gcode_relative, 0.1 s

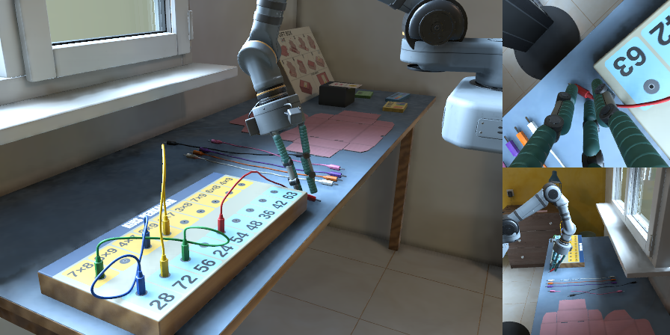R 414 146 27, -39 5 -92, 1 100 5, 24. Camera 58 1030 430, 45 -82 -35, -88 -48 0

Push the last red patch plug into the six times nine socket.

G91 G1 X0.1 Y-0.1 Z-0.4
